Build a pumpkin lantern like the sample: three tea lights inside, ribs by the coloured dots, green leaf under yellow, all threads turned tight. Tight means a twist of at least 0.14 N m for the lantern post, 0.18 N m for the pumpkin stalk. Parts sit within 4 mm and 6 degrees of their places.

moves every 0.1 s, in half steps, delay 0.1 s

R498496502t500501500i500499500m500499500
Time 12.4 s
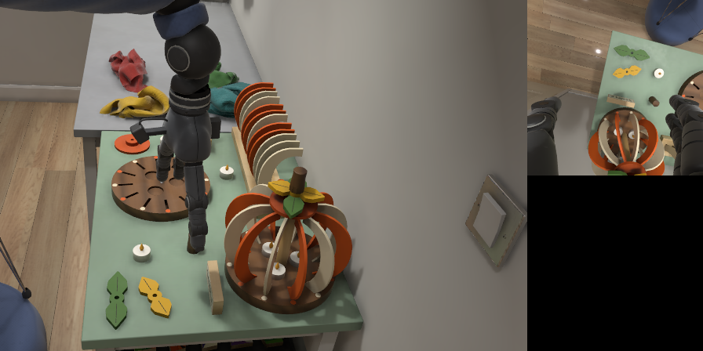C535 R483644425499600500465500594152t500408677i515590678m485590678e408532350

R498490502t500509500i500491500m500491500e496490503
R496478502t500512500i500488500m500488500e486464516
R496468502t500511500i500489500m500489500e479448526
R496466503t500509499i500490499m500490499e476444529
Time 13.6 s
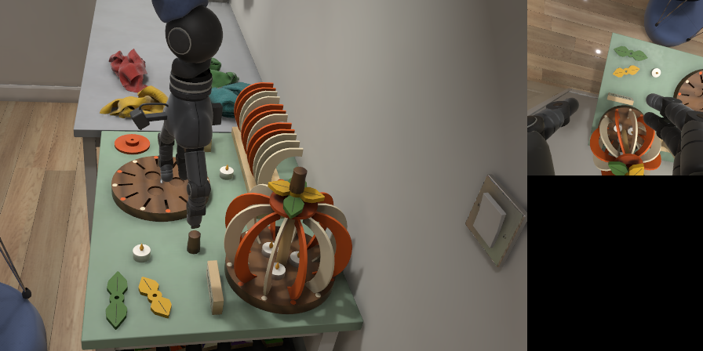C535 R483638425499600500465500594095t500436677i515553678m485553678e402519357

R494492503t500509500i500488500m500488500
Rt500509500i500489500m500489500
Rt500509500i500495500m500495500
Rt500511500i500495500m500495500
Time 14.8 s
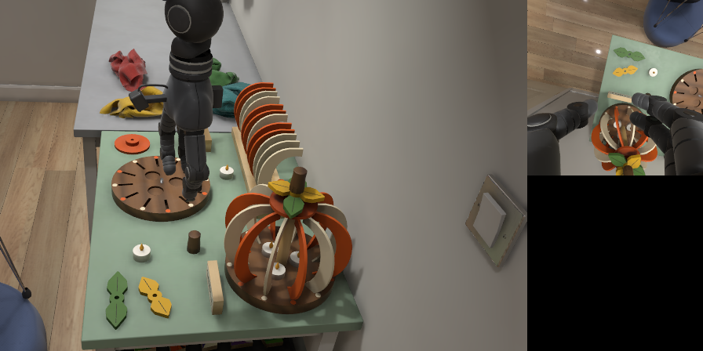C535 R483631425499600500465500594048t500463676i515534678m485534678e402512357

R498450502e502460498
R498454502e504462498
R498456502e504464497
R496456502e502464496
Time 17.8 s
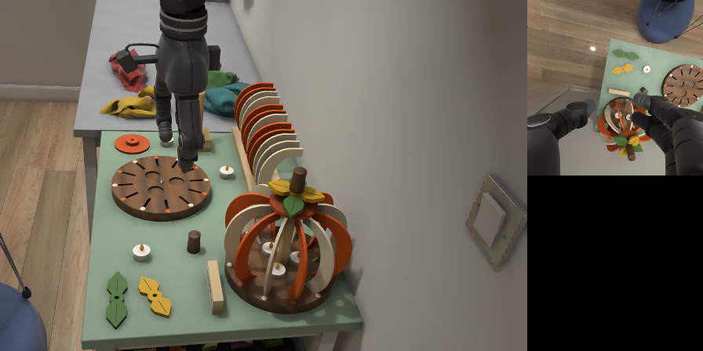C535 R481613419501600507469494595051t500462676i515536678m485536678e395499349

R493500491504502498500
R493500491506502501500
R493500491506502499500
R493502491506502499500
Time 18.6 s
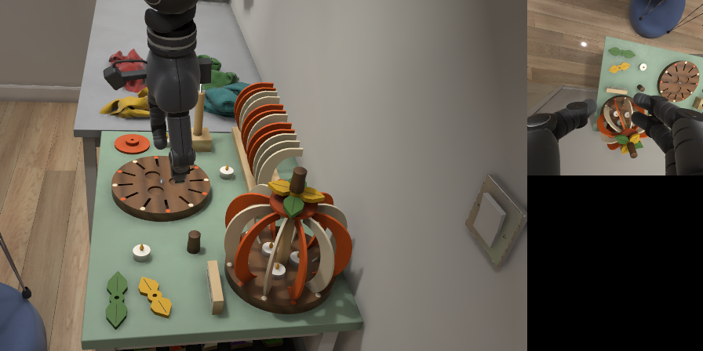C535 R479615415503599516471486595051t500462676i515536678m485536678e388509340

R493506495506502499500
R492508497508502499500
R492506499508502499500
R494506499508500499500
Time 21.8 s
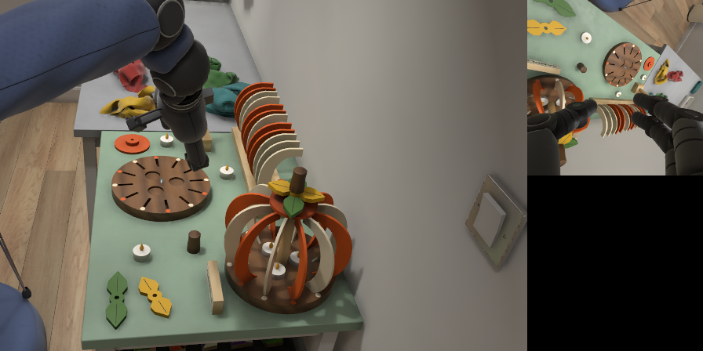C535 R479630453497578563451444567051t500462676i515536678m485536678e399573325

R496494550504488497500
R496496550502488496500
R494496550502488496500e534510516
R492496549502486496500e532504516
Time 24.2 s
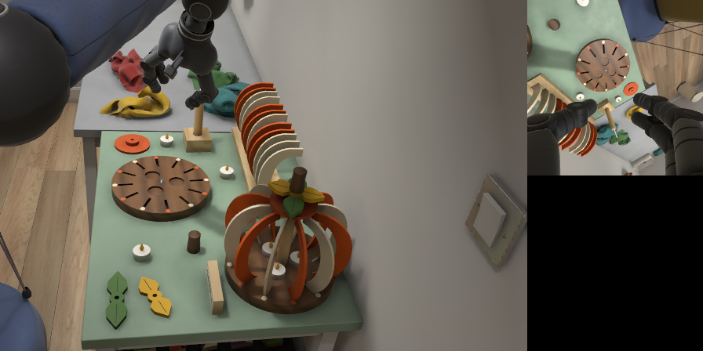C535 R470630496480588543410466528051t500462676i515536678m485536678e445559358

R495494505491490493500e510462517
R496492503491490493500e510462521
R496492503491490493500e509462523
R498492502491490493500e508462521
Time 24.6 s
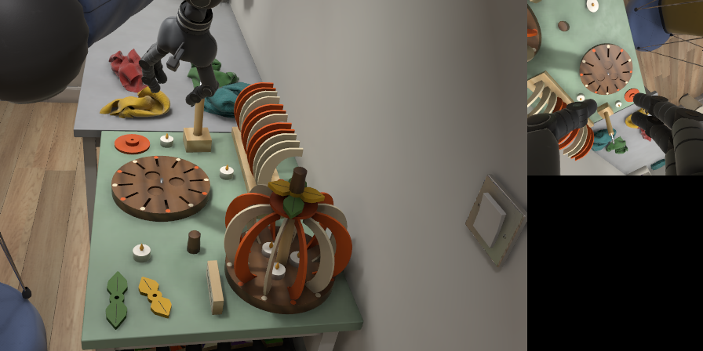C535 R470630497481592535407472523051t500462676i515536678m485536678e448551363

R498492500491490493500e506462521
R498492498491492493500e502462516
R498490498491492493500e502464518
R500490496491492493500e502464518
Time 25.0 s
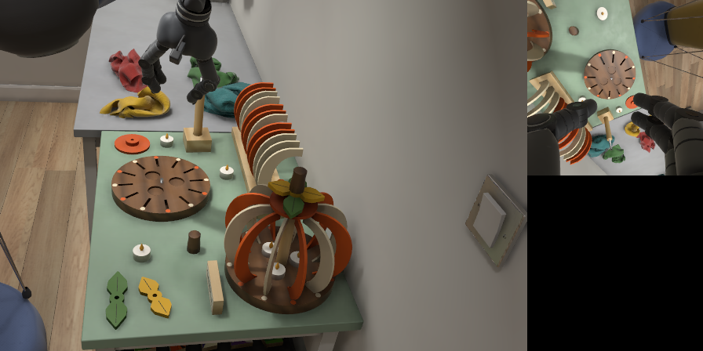C535 R470629496484595528404478519051t500462676i515536678m485536678e450542368

R501490494489494493500e502464518
R501490492491494493500e498464516
R501488492491494493500e496466514
R503488492491494493500e496466514
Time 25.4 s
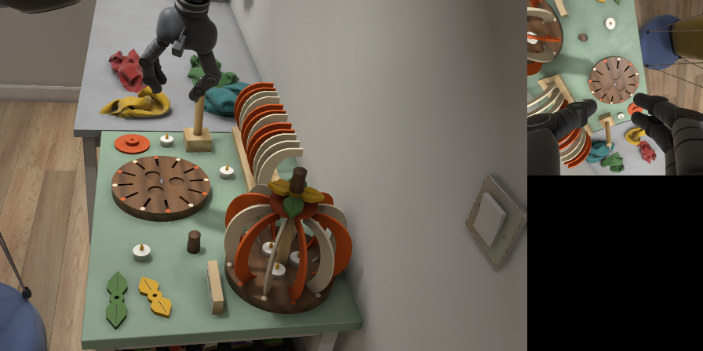C535 R471627494487597521402484515051t500462676i515536678m485536678e450533372

R501490492491496495500e496468514
R501488492491496495500e496470514
R503488490493496495500e495472511
R503488490493496493500e493472509
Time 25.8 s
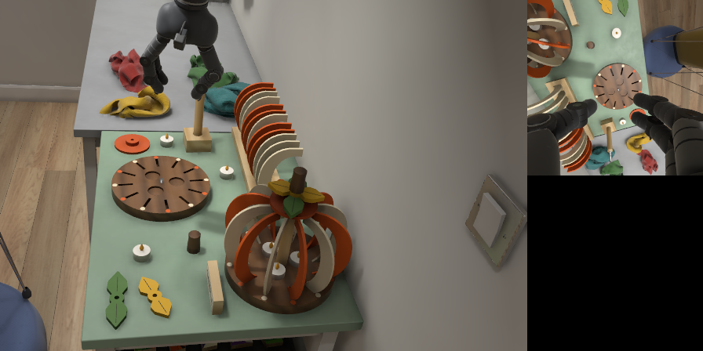C535 R472625492491598515401489512051t500462676i515536678m485536678e449526375

R503488490493496493500e493474509
R501490490493496495500e493476509
R501488490492498497500e493476509
R501490490493498495500e493478509
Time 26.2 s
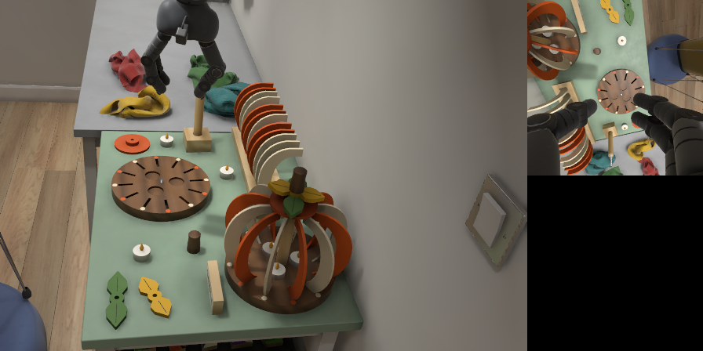C535 R474623489494599510401493510051t500462676i515536678m485536678e448519378

R501490490495498495500e493480507
R501490490494498497500e493482505
R501488492494498497500e493484505
R501490492495498495500e493486505
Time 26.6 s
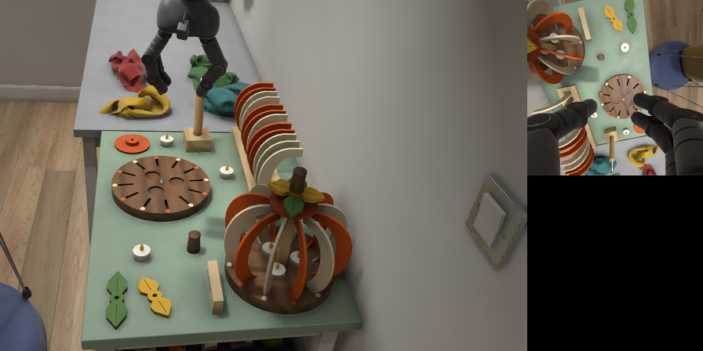C535 R475622487496600506401495509051t500462676i515536678m485536678e446514380

R501490492495498495500e496486503
R501490494e496488503
R500492496496500498500e496492502
R498494496e496494502
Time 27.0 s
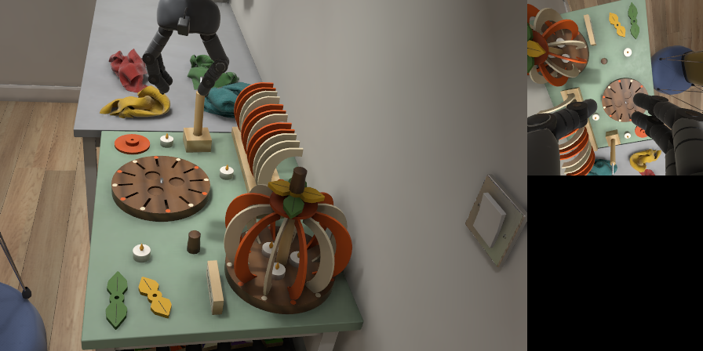C535 R476620485498600503400498508051t500462676i515536678m485536678e445510381

R498494496496498498500
R498492496
R498494498
hold
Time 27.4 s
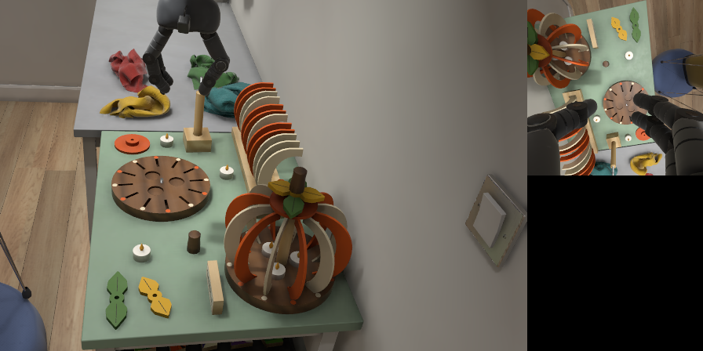C535 R476619484500600501400500507051t500462676i515536678m485536678e444508382

R498496500498500500500
hold
hold
hold
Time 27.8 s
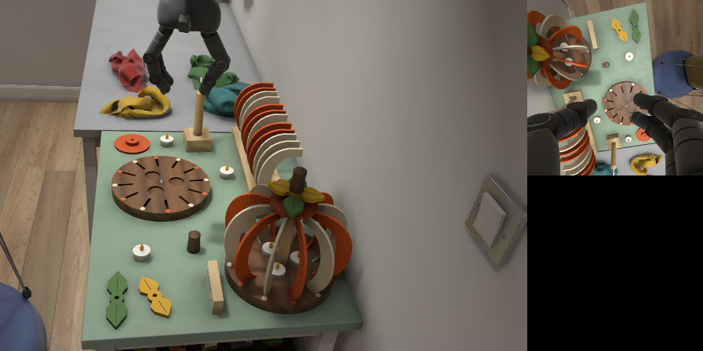C535 R476619483500600500400500507051t500462676i515536678m485536678e444508383

hold
hold
hold
R498498502
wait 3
B499502494
B496507479
B493513462
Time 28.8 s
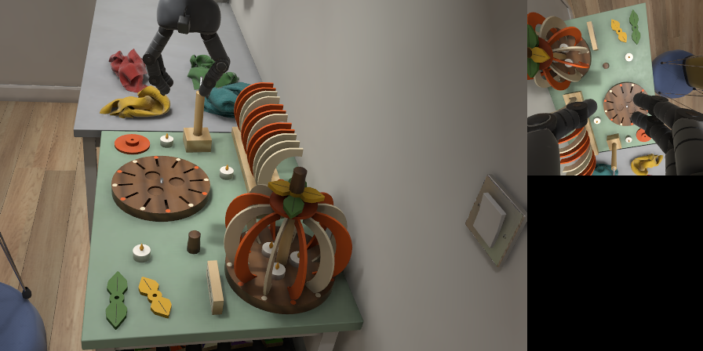C535 R476620481500600500400500508051t500462676i515536678m485536678e443508382

B491518450
B490518448
B491515458
B495509474
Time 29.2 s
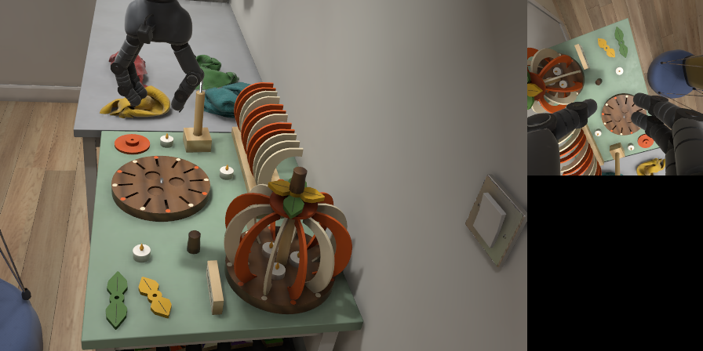C535 R464619464500600500402500522051t500462676i515536678m485536678e420508370

hold
hold
hold
hold
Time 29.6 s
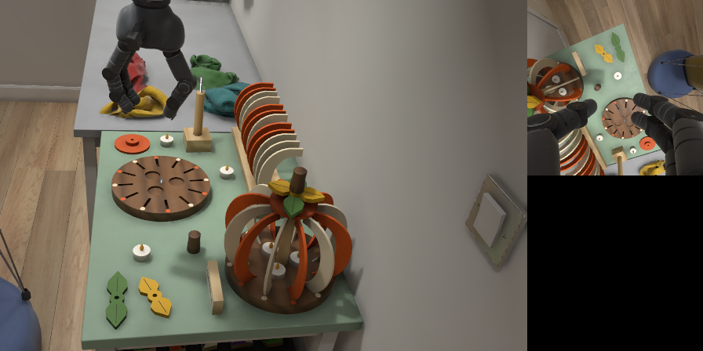C535 R463620460499600500403499525051t500462676i515536678m485536678e413508367

hold
hold
hold
hold
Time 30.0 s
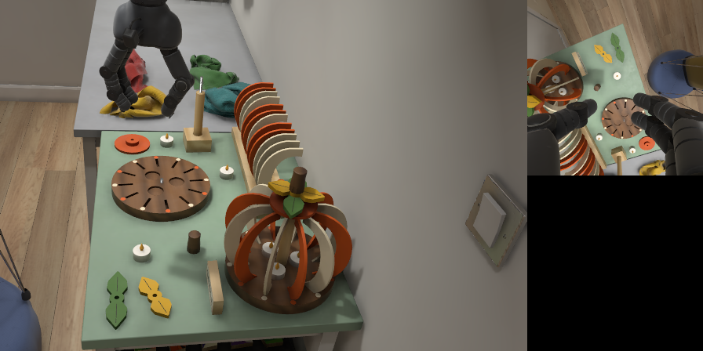C535 R462619460500600500403500525051t500462676i515536678m485536678e412508367

hold
hold
R496510502
R496526502
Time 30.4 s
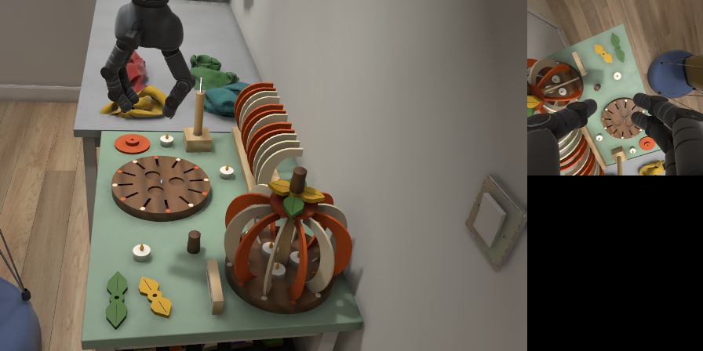C535 R463620460500600500403500525051t500462676i515536678m485536678e413508367

R496552502
R496574503e525538495
R494596503e532546500
R494610503e536554498
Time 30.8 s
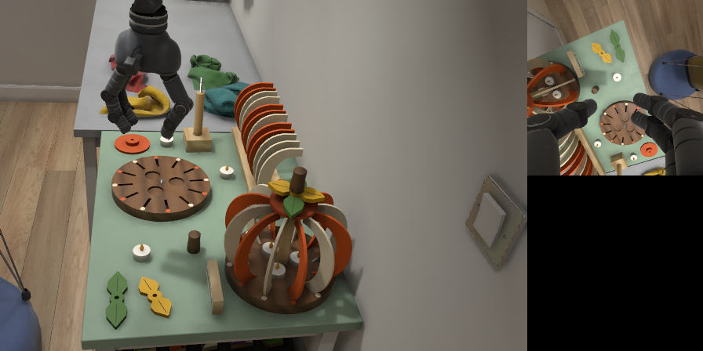C535 R462633460499600500403500525051t500462676i515536678m485536678e417513367

R492618501e540562501
R492618501e538564499
R492618501e538566503
R494618501e538568503
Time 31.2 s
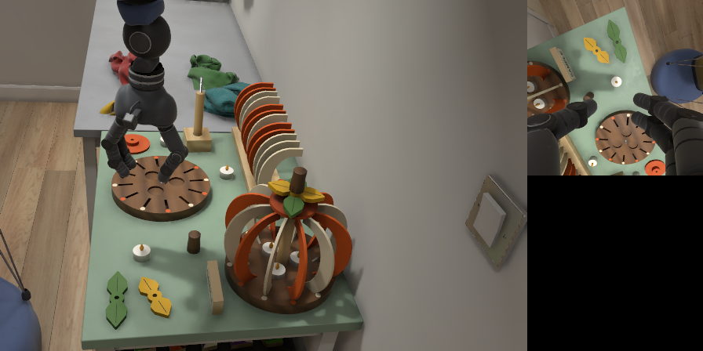C535 R461655460499600499403499525051t500462676i515536678m485536678e426524369

R494616501e537568507
R494614503
R494602503e527588491
R494584501502500498500e515604478
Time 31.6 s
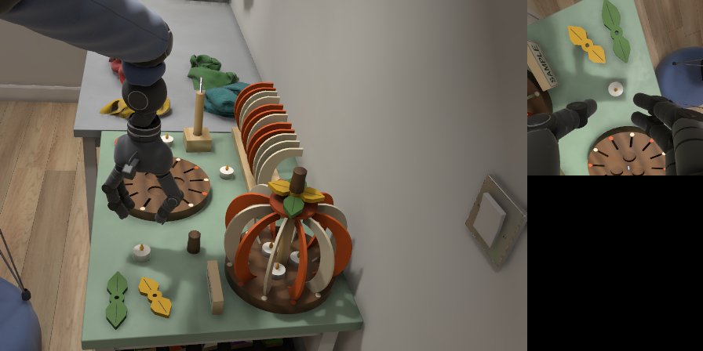C535 R460684461499600499403499525051t500462676i515536678m485536678e435538373

R494560499e503594472
R496538500e497572475
R498514502e496540485
hold
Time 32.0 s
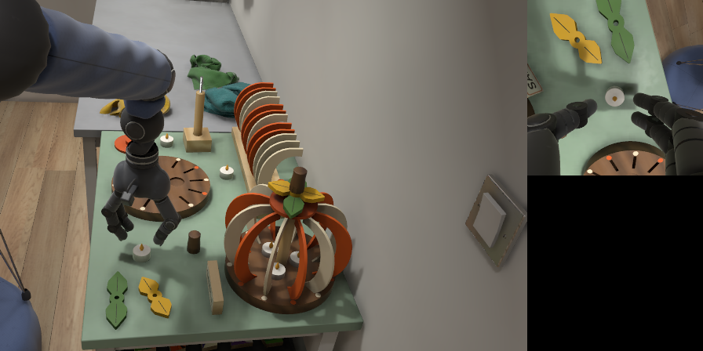C535 R459696460499600500403499525051t500462676i515536678m485536678e438556370

R498498502
R498498502
Rt500503500i500497500m500497500
R498504500t500504500i500496500m500496500e497516494
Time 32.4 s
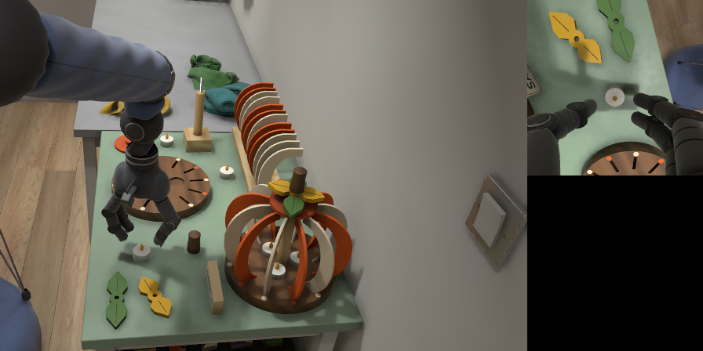C535 R460696460500600500403500525051t500462676i515536678m485536678e437557369

R498514500t500502500i500499500m500499500e497530490
R500524500t500510498i500493499m500493499e497546488
R500532500t500503500i500498500m500498500
R500538500t500510498i500492499m500492499
